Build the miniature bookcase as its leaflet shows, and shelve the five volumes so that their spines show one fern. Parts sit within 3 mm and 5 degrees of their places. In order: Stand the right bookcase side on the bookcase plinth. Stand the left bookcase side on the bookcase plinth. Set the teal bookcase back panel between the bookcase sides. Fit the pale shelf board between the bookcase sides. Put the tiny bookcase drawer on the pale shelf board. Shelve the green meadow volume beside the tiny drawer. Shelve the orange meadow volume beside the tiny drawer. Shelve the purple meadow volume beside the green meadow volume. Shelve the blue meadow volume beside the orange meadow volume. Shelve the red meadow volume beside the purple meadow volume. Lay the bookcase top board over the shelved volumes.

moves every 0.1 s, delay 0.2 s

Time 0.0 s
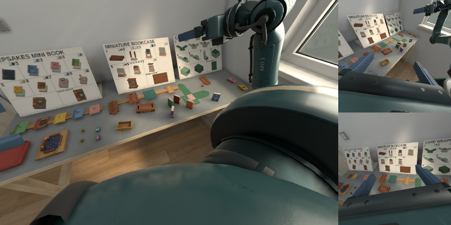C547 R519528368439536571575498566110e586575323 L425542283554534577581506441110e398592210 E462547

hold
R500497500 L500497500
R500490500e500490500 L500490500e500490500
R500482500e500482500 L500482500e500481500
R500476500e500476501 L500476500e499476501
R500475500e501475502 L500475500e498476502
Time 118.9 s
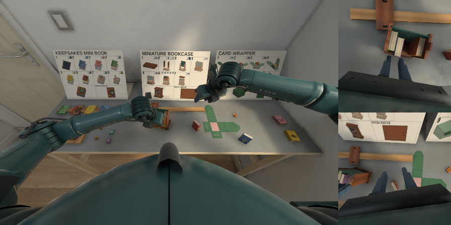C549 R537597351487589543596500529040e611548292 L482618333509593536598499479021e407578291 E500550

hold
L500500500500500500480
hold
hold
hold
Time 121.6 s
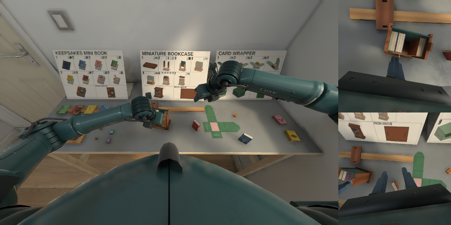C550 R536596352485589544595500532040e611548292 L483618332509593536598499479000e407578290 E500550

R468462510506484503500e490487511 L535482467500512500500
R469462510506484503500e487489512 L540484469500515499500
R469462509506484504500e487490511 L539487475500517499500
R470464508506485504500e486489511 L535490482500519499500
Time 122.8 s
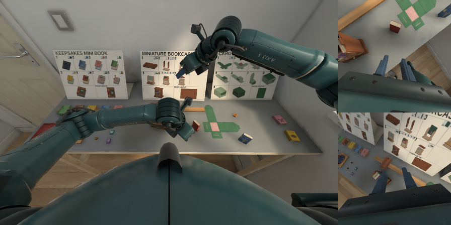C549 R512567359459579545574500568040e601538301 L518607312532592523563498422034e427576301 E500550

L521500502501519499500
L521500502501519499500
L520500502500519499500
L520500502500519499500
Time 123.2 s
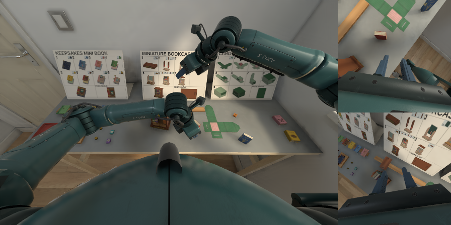C550 R512568359459579545574500567040e601539301 L527606313538591514539498408034e432574303 E500550

L520500502500519499500
L521500501501519499500
L521501500501518499500
L521502499500518499500
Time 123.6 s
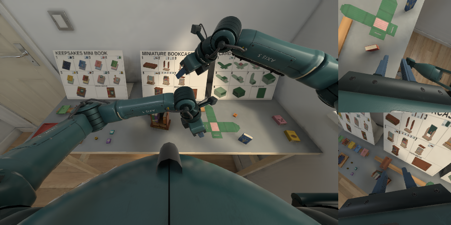C550 R512568359459579545574500567040e601539301 L536606314542591503512497401034e438571305 E500550

L522502498500519499500
L522502498500519499500
L523503497501519499500
L523504496501519499500
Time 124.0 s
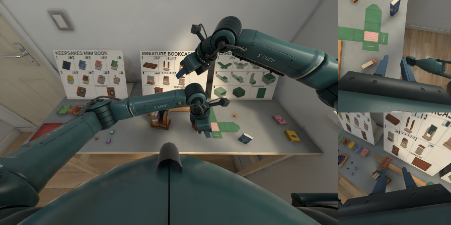C550 R512568359459579545574500567040e601539301 L545607313542590491485498401034e447569306 E500550

L524504494500519499500
L524504494500519499500
L524504493501519499500
L523504494501518499500
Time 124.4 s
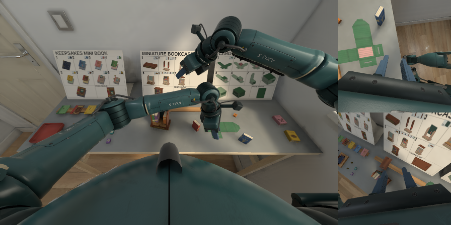C550 R512568359459579545574500567040e601539301 L555609311540590480458498409034e458568305 E500550

L519503495501514499500
L513502497500509499500
L506501498500504500500
hold
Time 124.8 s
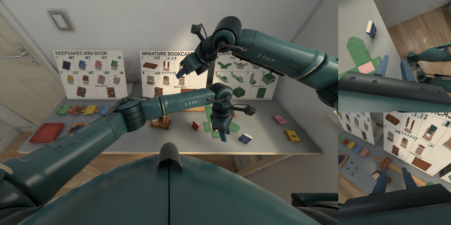C549 R512568359459579545574500567040e601539301 L563610309535589472438500421034e471565303 E500550

hold
hold
B501498500
B503493500
B506485500
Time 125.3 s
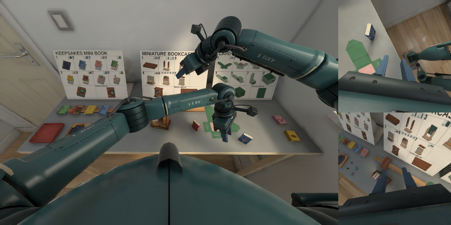C550 R512568359459579545574500567040e601539301 L564610308535589471437500422034e473565302 E500550

B509477500
B512471500
B513468500
R500500500 B513467500
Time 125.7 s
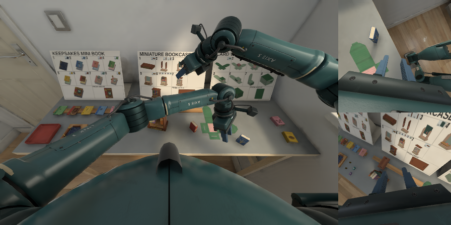C549 R512567359459579545574500567040e602539301 L565610308535589471437500422034e474565302 E500550

B512469500
B510473500
B508479500
B505486500
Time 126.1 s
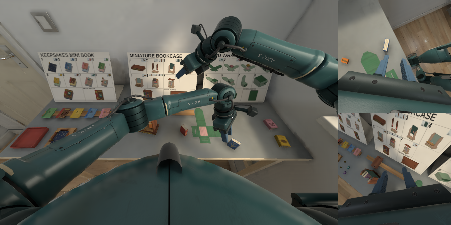C550 R512568358459579545574500567040e601539301 L564610308535589471437500422034e473565302 E500550

hold
hold
hold
hold
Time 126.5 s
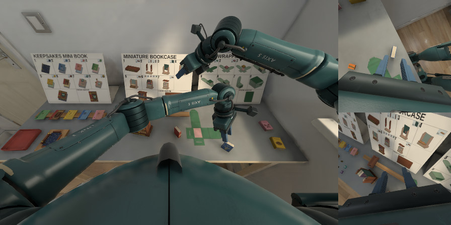C550 R512568358459579545574500568040e601539300 L564610308535589471437499422034e473565302 E500550

hold
hold
hold
B501500500
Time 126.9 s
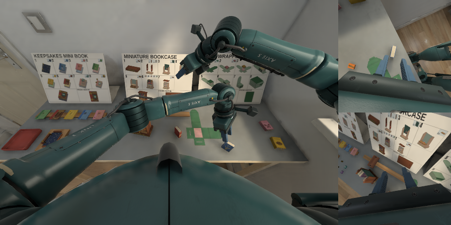C550 R512568358459579545574500567040e601539300 L564610308535589471437500422034e473565302 E500550

B509500500
B521500500
B529500500
B525501500
B512501500
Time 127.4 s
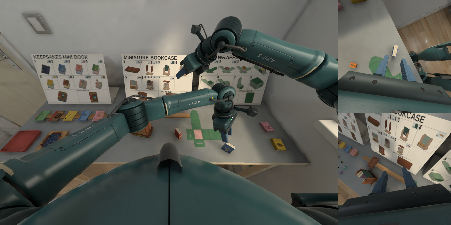C549 R512567359459579546574500567040e602539301 L564610309535589472437500422034e473565303 E500550

hold
hold
hold
hold
